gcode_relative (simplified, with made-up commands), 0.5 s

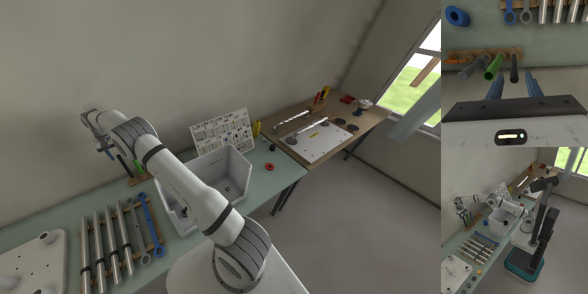R 740 260 235, 0 0 -100, -6 100 0, 42. Base. Head -32 45. Camera -7 107 848, 60 -37 -71, -53 -85 0

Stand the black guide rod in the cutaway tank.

G91 G1 X-0.1 Y0.4 Z-19.9
